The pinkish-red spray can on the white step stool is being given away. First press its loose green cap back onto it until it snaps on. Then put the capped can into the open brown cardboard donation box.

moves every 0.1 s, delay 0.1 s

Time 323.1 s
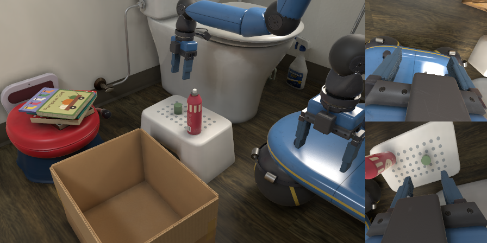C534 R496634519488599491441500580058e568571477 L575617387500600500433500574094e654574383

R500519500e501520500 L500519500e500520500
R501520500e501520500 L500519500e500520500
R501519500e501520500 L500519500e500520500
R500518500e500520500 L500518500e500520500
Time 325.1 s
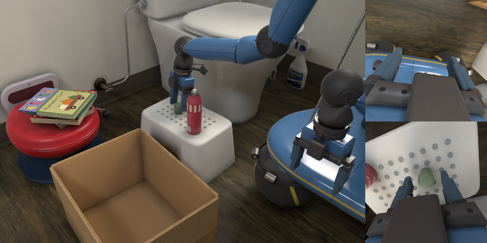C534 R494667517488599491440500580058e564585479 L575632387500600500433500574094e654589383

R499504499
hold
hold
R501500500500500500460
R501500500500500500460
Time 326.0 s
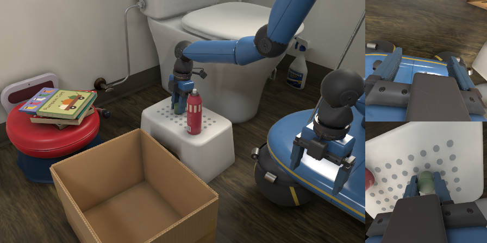C534 R494668516488599491440500580032e564585479 L575632387500600500433500574094e654589383

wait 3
R500500500
hold
hold
R500487500
R500473500
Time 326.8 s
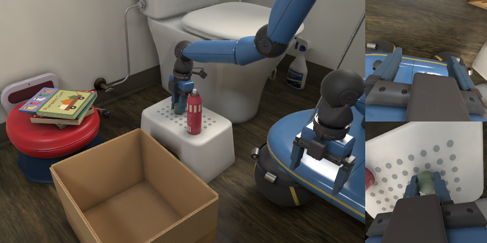C534 R494664516487599491440500580032e564585478 L575632387500600500433500574094e654589383

R500463500
R500456500
R500451500
R501450498
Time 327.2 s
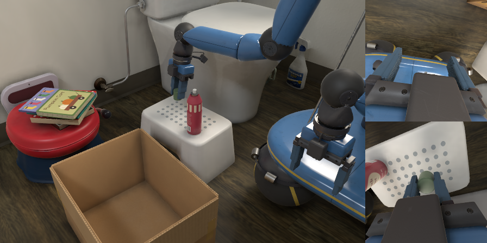C534 R494647516487599491440499580032e567586476 L575632387500600500433500574094e654589383

R503450493
R506452487
R511459476
R516469466
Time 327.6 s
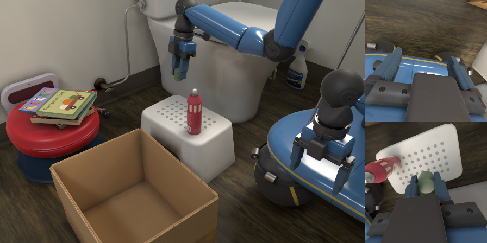C534 R497626510487599491440499580032e570587473 L575632387500600500433500574094e654589383

R520482460
R520492458
R518498462
R515501469
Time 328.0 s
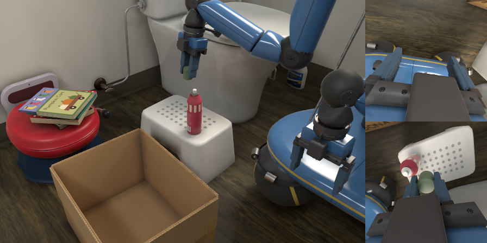C534 R505621493487599492440499580032e581589465 L575632387500600500433500574094e654589383

R511502477
R507501484
R504500492
hold
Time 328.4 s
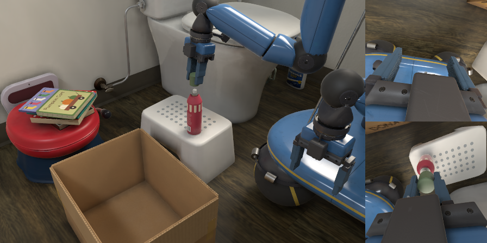C534 R509621486488599491440500580032e586589463 L575632387500600500433500574094e654589383

R500500500
hold
R500501500
R500507500
R500513500
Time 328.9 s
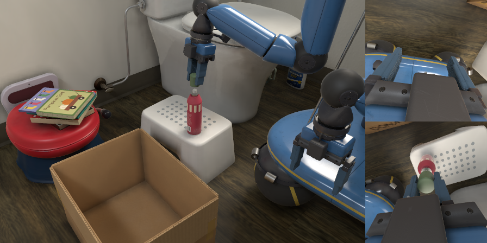C534 R509623486488599491440500580032e586589463 L575632387500600500433500574094e654589383

R500514500
R500513500
R500511500
R500508500
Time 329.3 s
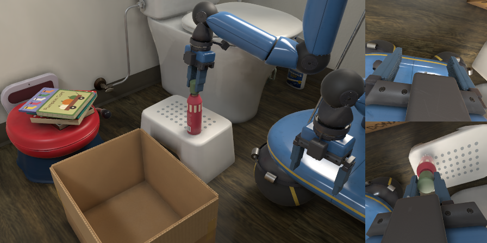C534 R509629486488599491440500580032e588589462 L575632387500600500433500574094e654589383

R500506500
R500505500
R500506500
R500508500
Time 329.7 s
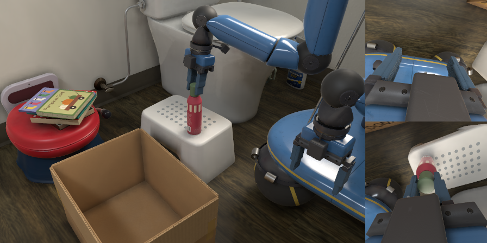C534 R509631486487599491440500580032e588589462 L576632387500600500433500574094e654589383

R501510500
R501511500
R501512500
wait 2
R501504500
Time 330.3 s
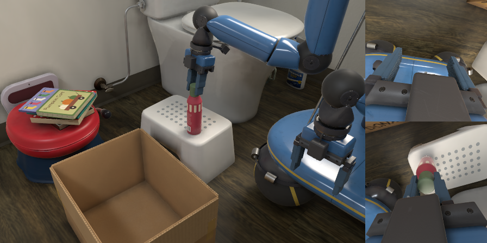C534 R509631486487599491440500580032e588589462 L576632387500600500433500574094e654589383

R501497500
R500490500
R500486500
R500490500
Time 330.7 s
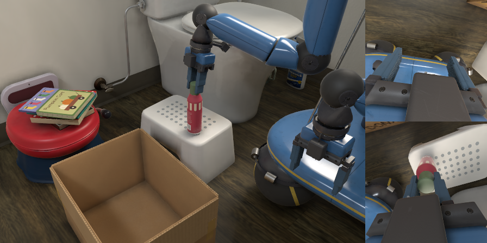C534 R509627486488599491440500580032e588590462 L575632387500600500433500574094e653589383

L500500500
hold
hold
R499486499500501501500
R498473497500502502500
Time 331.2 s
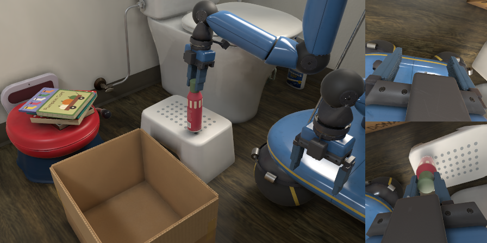C534 R509626486488599491440500580032e587589462 L575632387500600500433500574094e654589383

R494467491501505504500
R488467483501507506500
R482472472500507505500
R477480463499508504500
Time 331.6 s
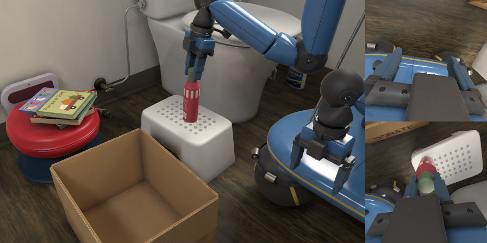C534 R505612480480598494447495585032e585589463 L575632387500600500433500574094e654589383

R475489458498508502500
R475496456497507499500
R476500455497507498500
R477500455498508498500
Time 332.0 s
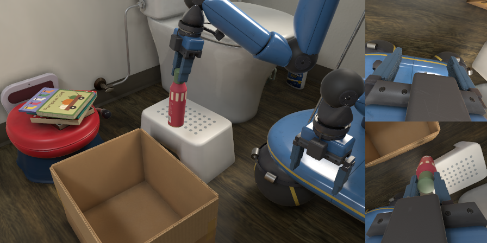C534 R494608461479598494458497590032e576589462 L575632387500600500433500574094e654589383

R478500455499508497500
R479500455499508497500
R480500454499508497500
R481500454499508497500
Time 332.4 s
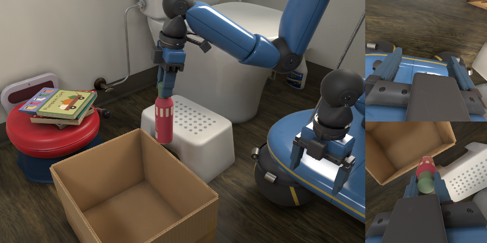C534 R485608440483598495469499595032e563586456 L575632387500600500433500574094e654589383

R482501453500507498500
R482506454500507499500
R484517459500508500500
R487528466499508500500
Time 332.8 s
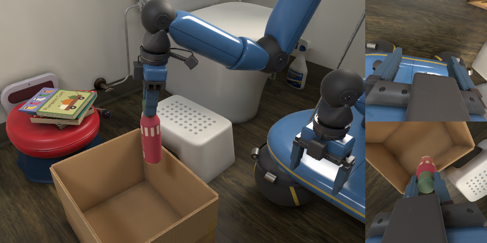C534 R476612418485599498483499598032e554582448 L575632387500600500433500574094e654589383

R491539477499508500500
R495546488499508501500
R498549496500507501500
R500550501500507500500
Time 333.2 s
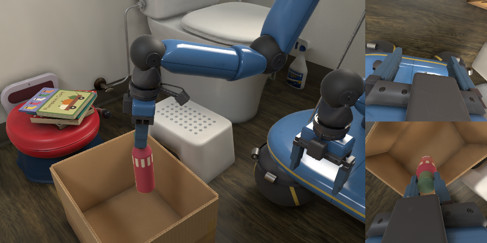C534 R473632411485599500495500600032e554581445 L575632387500600500433500574094e654589383

R500551502500505500500
R500551501
R501549501499501501500
R501547502
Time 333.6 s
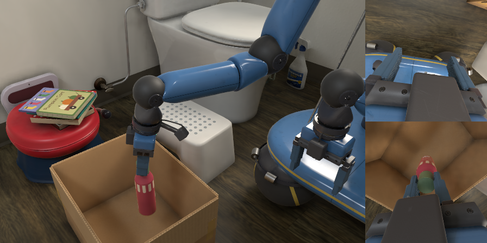C534 R473652411485599500500500600032e553581445 L575632387500600500433500574094e654589383

R501542502
R500535501
R500528501
R500521501
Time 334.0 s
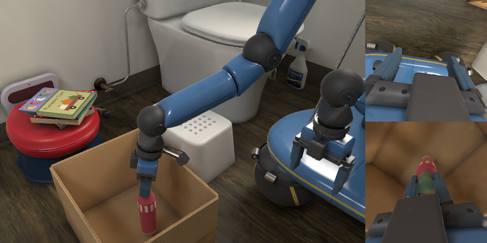C534 R473669411485599500500500600032e547577442 L575632387500600500433500574094e654589383

R500514501
R500508501
hold
hold
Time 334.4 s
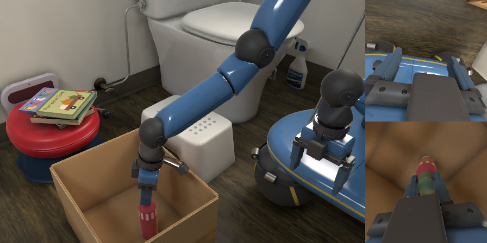C534 R473675411485599500500500600032e544575441 L575632387500600500433500574094e654589383

R501502500500500500527
hold
hold
hold
hold
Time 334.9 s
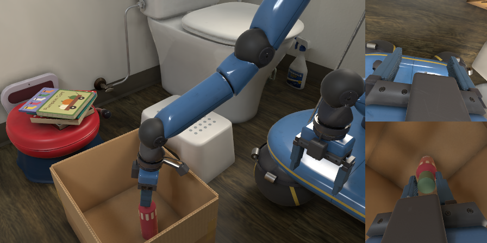C534 R474675411485599500500500600053e544575441 L575632387500600500433500574094e654589383

hold
R500498500
R500492500
R500483500
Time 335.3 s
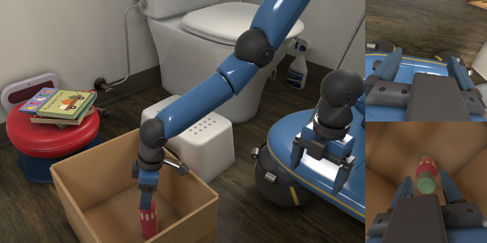C534 R474674411485599500500500600059e545576441 L575632387500600500433500574094e654589383

R500475500
R500470501
R500465501
R500462500
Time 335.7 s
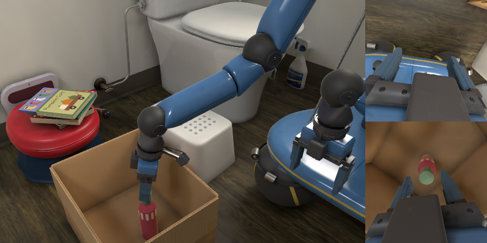C534 R474663411485599500500500600059e552580445 L575632387500600500433500574094e654589383

R500464499
R500469500
R500475500
R500482500
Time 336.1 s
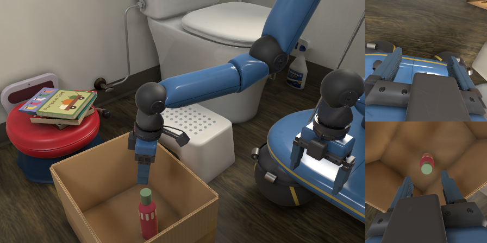C534 R473648411484599500500500600059e554582446 L575632387500600500433500574094e654589383

R500490500
hold
hold
hold
